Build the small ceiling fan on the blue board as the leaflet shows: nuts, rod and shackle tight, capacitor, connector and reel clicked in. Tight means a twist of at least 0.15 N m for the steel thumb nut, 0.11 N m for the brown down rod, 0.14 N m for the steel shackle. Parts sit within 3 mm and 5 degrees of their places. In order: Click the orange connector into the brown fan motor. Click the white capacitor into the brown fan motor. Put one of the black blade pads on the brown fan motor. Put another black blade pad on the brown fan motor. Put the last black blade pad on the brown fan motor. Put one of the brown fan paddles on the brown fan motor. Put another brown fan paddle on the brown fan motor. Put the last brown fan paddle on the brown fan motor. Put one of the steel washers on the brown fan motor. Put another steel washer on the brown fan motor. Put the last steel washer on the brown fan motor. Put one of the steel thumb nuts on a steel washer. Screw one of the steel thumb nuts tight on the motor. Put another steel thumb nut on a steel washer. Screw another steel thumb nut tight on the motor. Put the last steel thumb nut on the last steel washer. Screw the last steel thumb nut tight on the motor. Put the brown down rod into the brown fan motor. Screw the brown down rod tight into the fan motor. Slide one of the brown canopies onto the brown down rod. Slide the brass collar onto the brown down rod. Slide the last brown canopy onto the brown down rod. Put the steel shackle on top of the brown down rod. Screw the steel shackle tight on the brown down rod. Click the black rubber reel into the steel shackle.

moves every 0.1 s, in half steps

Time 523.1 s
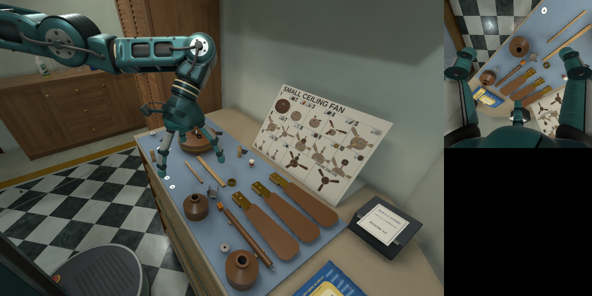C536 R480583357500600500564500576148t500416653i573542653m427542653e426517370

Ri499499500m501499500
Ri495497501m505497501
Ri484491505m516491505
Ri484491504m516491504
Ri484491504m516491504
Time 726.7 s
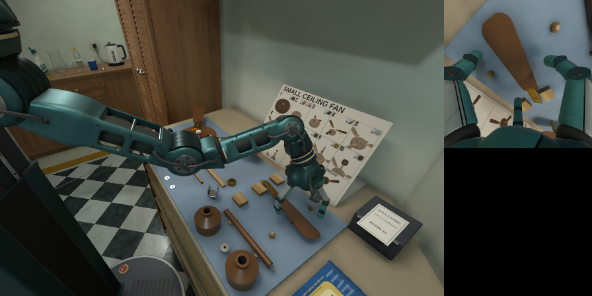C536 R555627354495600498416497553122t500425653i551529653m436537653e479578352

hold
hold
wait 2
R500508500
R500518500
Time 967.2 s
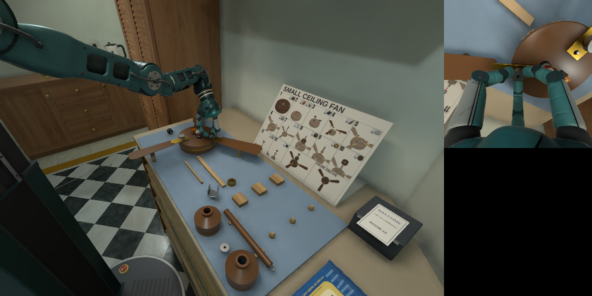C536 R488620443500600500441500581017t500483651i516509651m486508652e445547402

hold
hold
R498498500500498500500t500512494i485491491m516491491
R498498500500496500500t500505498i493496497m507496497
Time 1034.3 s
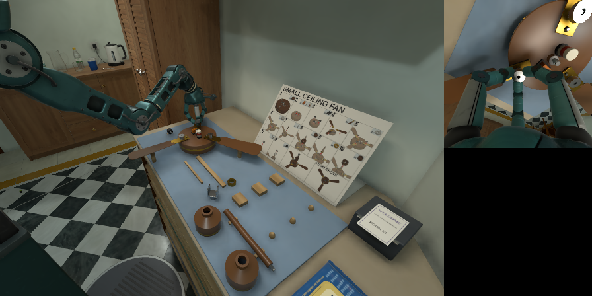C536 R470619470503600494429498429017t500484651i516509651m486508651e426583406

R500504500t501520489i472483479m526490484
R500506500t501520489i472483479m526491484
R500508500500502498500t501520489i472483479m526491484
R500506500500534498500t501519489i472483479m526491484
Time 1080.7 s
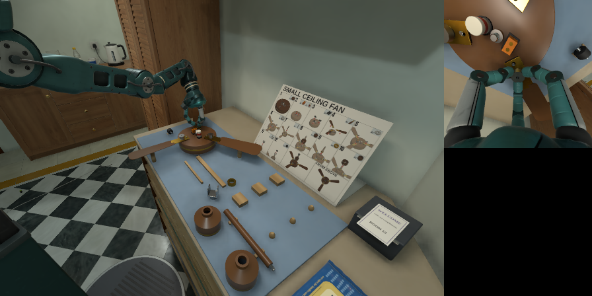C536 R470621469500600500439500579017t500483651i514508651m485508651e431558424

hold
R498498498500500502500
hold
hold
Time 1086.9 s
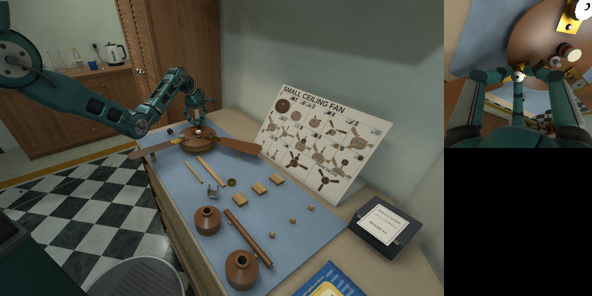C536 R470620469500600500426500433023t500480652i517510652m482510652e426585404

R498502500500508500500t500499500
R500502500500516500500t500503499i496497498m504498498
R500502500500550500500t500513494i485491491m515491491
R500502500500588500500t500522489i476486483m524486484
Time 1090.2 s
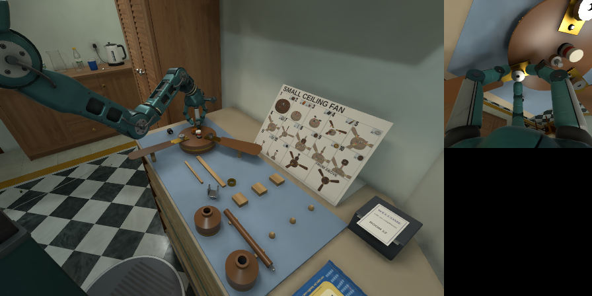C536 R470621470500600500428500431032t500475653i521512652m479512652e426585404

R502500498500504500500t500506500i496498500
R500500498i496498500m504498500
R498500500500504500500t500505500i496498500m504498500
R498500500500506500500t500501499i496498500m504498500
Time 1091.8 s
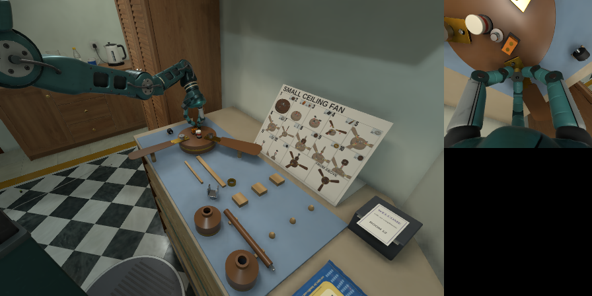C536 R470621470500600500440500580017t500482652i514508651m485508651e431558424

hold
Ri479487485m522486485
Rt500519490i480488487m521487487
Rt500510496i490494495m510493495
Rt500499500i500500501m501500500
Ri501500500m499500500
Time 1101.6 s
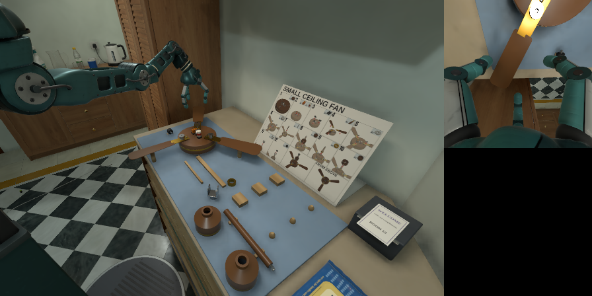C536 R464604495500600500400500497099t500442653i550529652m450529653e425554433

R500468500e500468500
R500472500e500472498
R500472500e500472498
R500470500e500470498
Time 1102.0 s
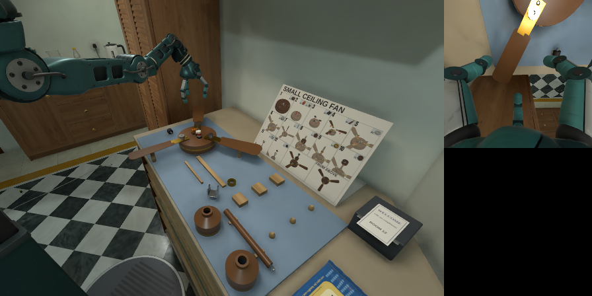C536 R464597495500600500400500497099t500442653i550529652m450529653e425548433

R500472500e500470498
R500482500e498472498
Re498484498
hold
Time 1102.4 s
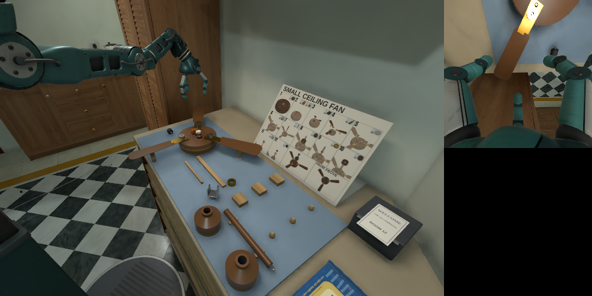C536 R464593495500600500400500497099t500442653i550529652m450529653e425542433

hold
hold
Ri499500500
R502502498500496500500t500506500i495497500m505497500
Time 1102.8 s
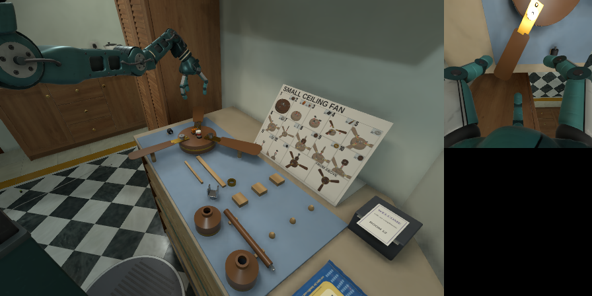C536 R464593495500600500400500497099t500442653i550529652m450529653e425542433

R503508493500492502500t500512500i490494500m510494500
R504520487499488504500i490494500m510494500
R506526483499482506500t500510500i490494500m510494500
R507532479499478506500t500512500i490494500m510494500
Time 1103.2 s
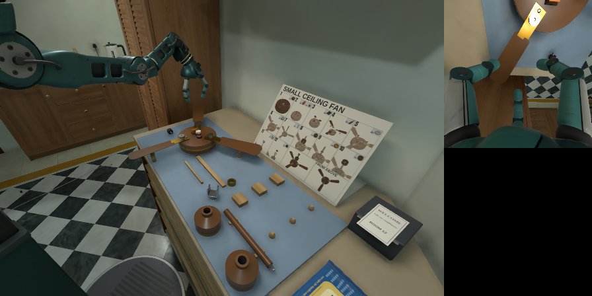C536 R465597493497600499401497488075t500454653i539523652m460523653e426549430

R509534475499474506500t500512500i490494500m511494500
R510534470501472506500t500513500i490494500m511494500
R510532468501472504500t500512500i489494500m511494500
R509530466500472502500t500506500i496497500m505497500
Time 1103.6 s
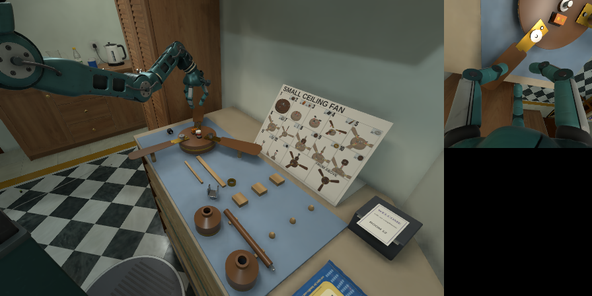C536 R467605486494600498406493466042t500472653i526515653m474515653e428562424

R507526467502470502500t500504500i495497500m505497500
R509526464502470500500t500504499i497498499m504498499
R509524462502472498500t500508497i491495497m509495497
R509522460502472498500t500501499i498499499m502499499
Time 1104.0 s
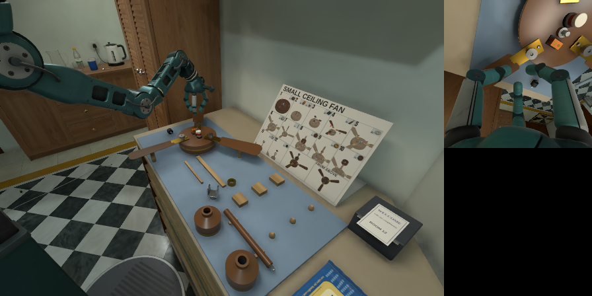C536 R469609479495600498414494449031t500477652i521512652m479512652e428573416

R507520461503472495500t500498501i501500501m499501501
R505516463503474495500
R503514467503476495500t500498501m498501501
R503508477501482496500
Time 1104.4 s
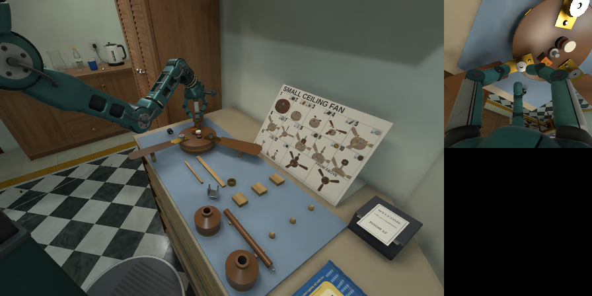C536 R470613471499600500427499432033t500475653i522513652m478513653e428582408

R502506486501490496500
R501502494
hold
R500500500
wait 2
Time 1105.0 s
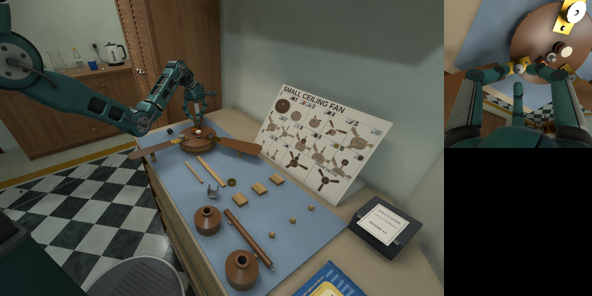C536 R470614470500600501429501430034t500475653i522513652m478513653e427584405

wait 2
R500508500
R500516500
R500524498
R500526498498500502500
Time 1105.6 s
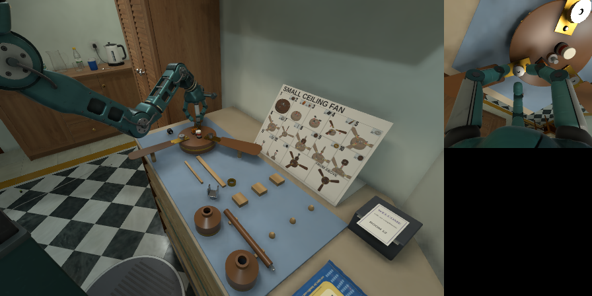C536 R470616470500600501429501430034t500475653i522513652m478513653e427585404

R500522500
R500514502
R500508500
hold
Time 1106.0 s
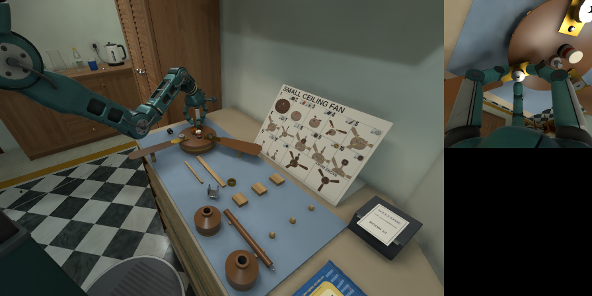C536 R470620469499600500429499430034t500475653i522513652m478513653e427585404

hold
Rt500503500i498499500m503498500
R500500500500502500500t500509500i493496500m508496500
R500500500500504500500t500503499i497498499m503498499
R500500500500506500500t500510496i487492494m513493494
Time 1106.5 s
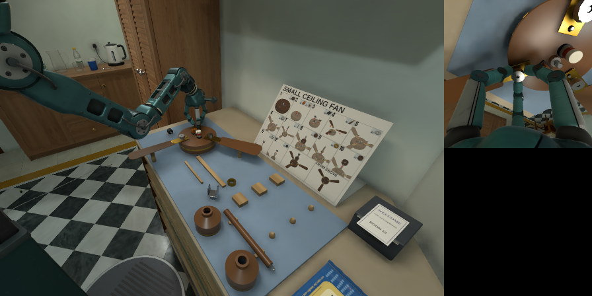C536 R470620469499600500428499431023t500480653i518510652m483510653e426586404

R500500500500510500500t500501500i497498500m504498500
R500500500500520498500t500502499i497498499m503498499
R498500500500554500500t500511495i486492493m514492492
R500502500500590500500t500520489i475486483m525486482
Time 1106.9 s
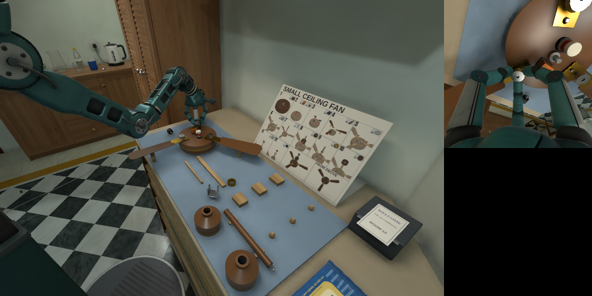C536 R470620469500600500420500440020t500481652i516509652m484509652e425585406

R500502502500608500500t500523487i473485481m527484480
R500500502500612500500
R500500502498614500500i475485482m525485482
R502500500498612500500
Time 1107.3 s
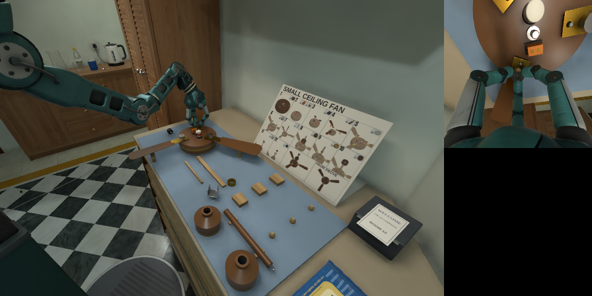C536 R470621469499600501403499524017t500482651i514508651m486508651e426576415

R502500500498600498500
R502500500498590500500
R502498500500572500500
R502498498500538500500
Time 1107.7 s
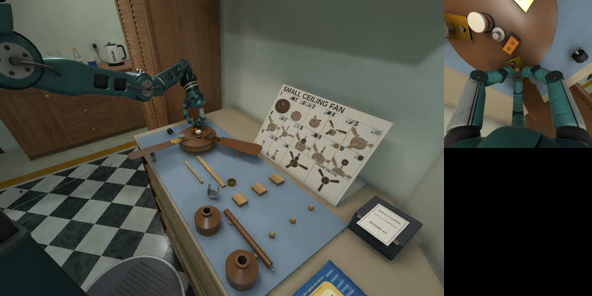C536 R470621470500600500438500579017t500482651i514508651m486508651e431559424

R502498498500512500500
hold
hold
R502498498500498502500t500514494i484490491m516490491
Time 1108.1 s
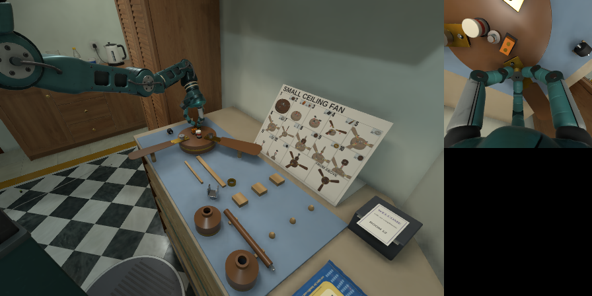C536 R470621470500600500443500582017t500482651i514508651m486508651e431557425

R502498498500494502500t500502499i497498499m503498499
R502498498500490500500t500499500i501500500m499500500
R502498498500482500500t500499500
R500498500500452500500t500498499i501500499m499500499
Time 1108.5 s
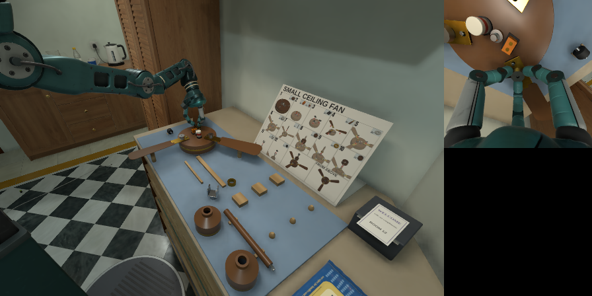C536 R470620469500600500437500578022t500480652i517510652m484510652e431559424

R500500500502420500500t500497500i501501499m499501499
R500500500502402500500
R500500498500398500500
R498500500500398500500
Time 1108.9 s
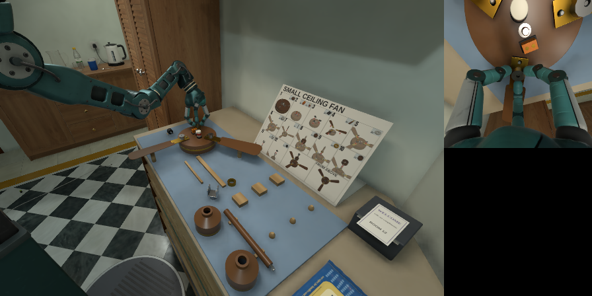C536 R470620469499600500403499523025t500478652i518510651m483510651e426575415

R498502500500398500500i501501500m498501500
R500500500502400500500t500499500i502501501m498501501
R502500498502404500500i502501501m498501501
R502500498502436500500t500498500i502501501m498501501
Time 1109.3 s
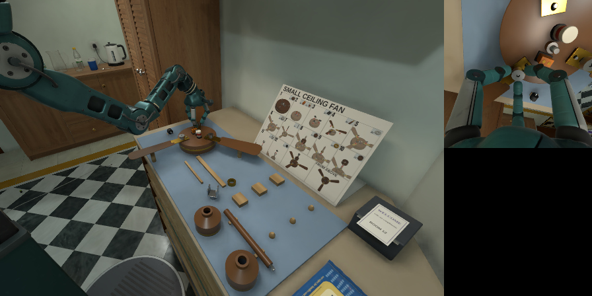C536 R470620470499600500412499452028t500477652i519511651m481511651e425584406

R502500500502476500500t500499501i502501501m498501501
R500500500500496500500t500499501
hold
R500500500t500502500i499499500m501499500
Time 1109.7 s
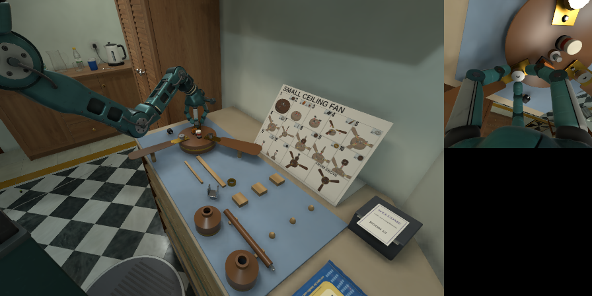C536 R470620470500600500418500442032t500476653i521512652m479512652e426585405

R500500500500502500500t500505500i496498500m504498500
R500500498500504500500t500505500
R500500498500506500500t500505500i496498500m504498500
R500500500500506500500t500502500i498499500m502499500
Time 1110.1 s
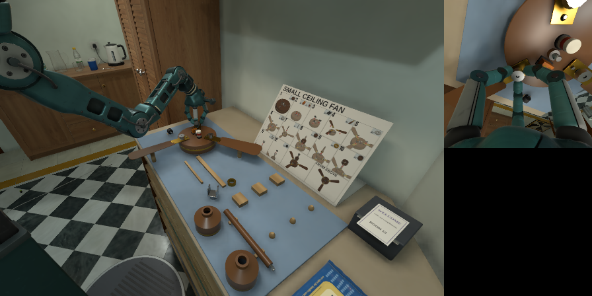C536 R470620469500600500417500445023t500481653i517510652m483510652e425585405

R500500500500508500500t500506497i492496496m508496496
R500502500500516500500t500515492i482489489m518490489
R500502500500546500500t500521488i474485482m525485482
R500500500500578500500t500521488m525486483
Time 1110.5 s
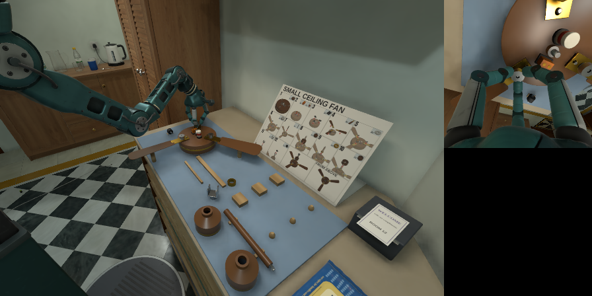C536 R470621469499600500408500460018t500483652i515508651m485509651e425584407

R500500500498596500500t500522487i474485482m526485482
R500500500498600500500
R500500500500600500500
R500500500500600500500
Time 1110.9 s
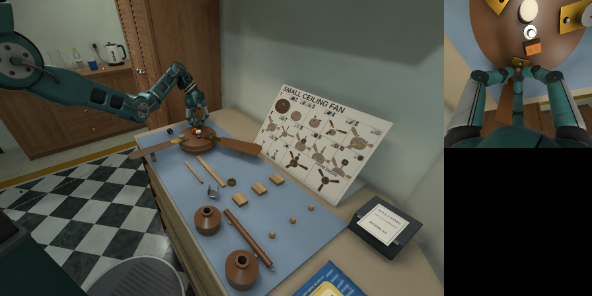C536 R470621469499600501405499530017t500483651i514508651m485508651e426575416

R500500500498592500500
R500500500498584500500
R500500500500566500500
R500500500500534500500
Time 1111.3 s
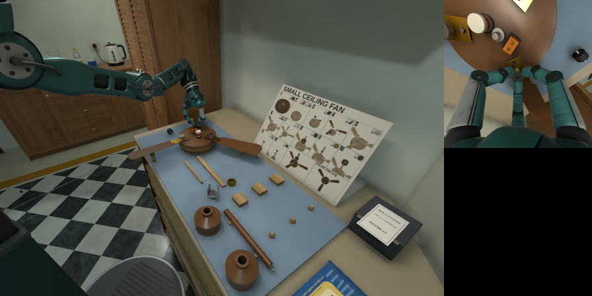C536 R470621470500600500439500579017t500483651i514508651m485508651e431559424

R500498498500510500500
hold
hold
hold
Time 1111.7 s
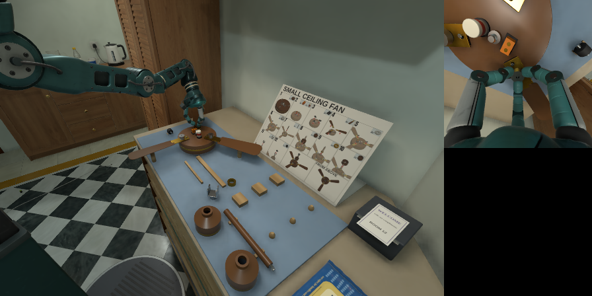C536 R470621470500600500443500582017t500483651i514508651m485508651e431557425

R500498500500498500500t500513494i485491492m515491492
R500498500500496500500t500501499i498499499m502499499
R500498498500490500500t500499500i501500500m499500500
R500498498500482500500t500499500i501501500m499501500
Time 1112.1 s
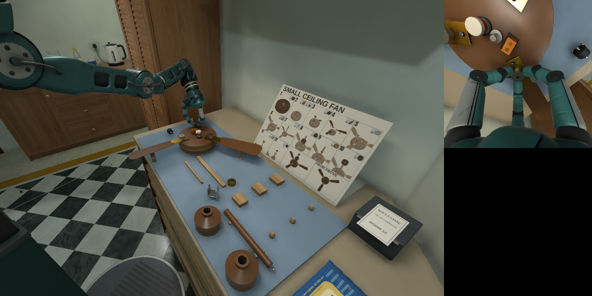C536 R470621469500600500439500579021t500481652i516509652m483510652e431558424

R500500500500452500500t500499499i501501499m499501499
R500500502500420502500t500498499i501501499m499501499
R500500500500404500500t500497500
R500498498502400500500t500498500i501501500
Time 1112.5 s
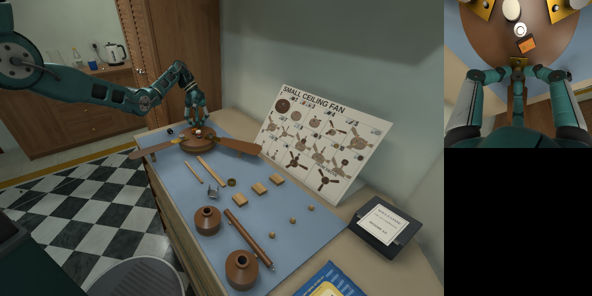C536 R470620470499600500409499541025t500479651i517510651m482510651e427571418

R500500498502400500500t500499500
R500500498500400500500t500499501i502501501m498501501
R500500498500398498500t500499501i503502501m497501501
R502500500502402500500t500498501
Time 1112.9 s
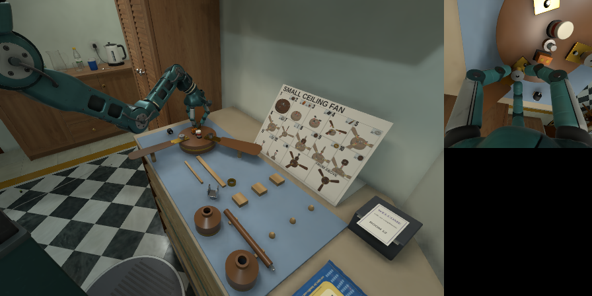C536 R470620469500600499405499468028t500477652i519511652m481511651e425583408

R502500500502436500500i502501501m498501501
hold
hold
hold
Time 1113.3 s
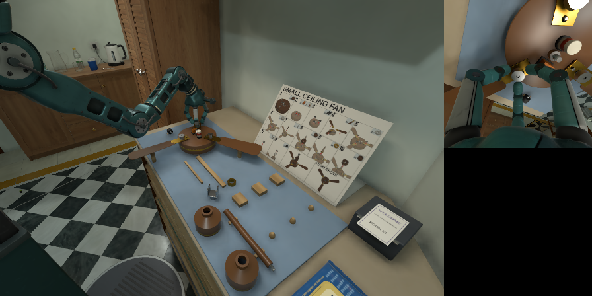C536 R470620469500600500418500443032t500476652i521512652m479512652e426585405

R500500500500500500500
Rt500502500i498499500m501499500
R500500500500502500500t500505500i496498500m504498500
R500500500500504500500i496497500
R500500500500504500500t500505500i496497500m504498500
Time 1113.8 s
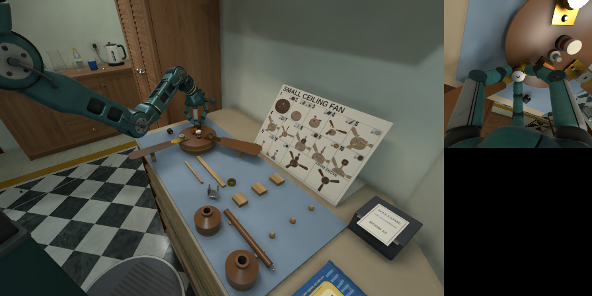C536 R470620469500600500417500444025t500480652i518511653m482511652e426585405

R500500500500506500500t500504500i496498500m504498500
R500500500500508500500t500503499i495497498m505497498
R500502500500516500500t500512494i484491491m516491491
R500504500498546500500t500519489i475486483m524486483
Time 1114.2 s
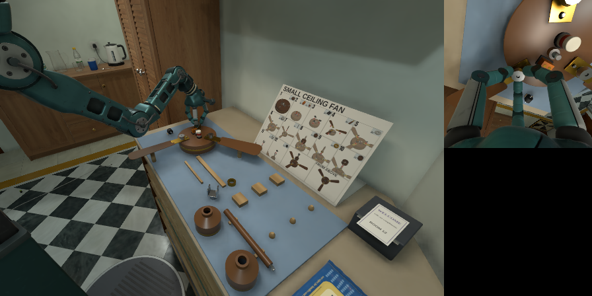C536 R470620469500600500414500450019t500482652i516509652m484509652e425585406

R500502500498580500500t500518490i477487485m522487485
R500500500500596500500m522487486
R500500500500600500500t500519489i475486483m524486484
R500500500500602500500t500520488i475485482m525485483
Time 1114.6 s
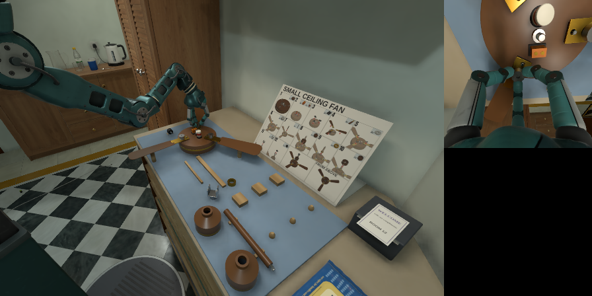C536 R470621469499600500401499512018t500483651i515509651m485509651e425578413

R500500500498600500500
R500500500498592500500t500521488i474485481m526485482
R500500500500582500500
R500500500500566500500
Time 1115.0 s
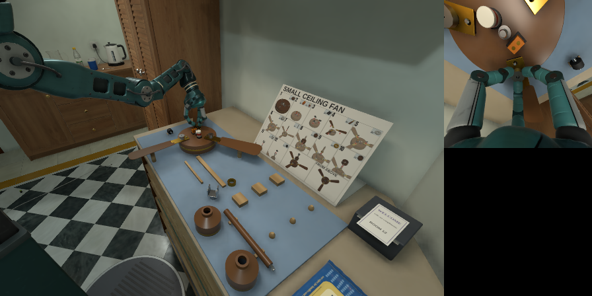C536 R470621469500600500425500567017t500483651i515508651m485509651e430563422

R500498500500536500500
hold
hold
hold
hold
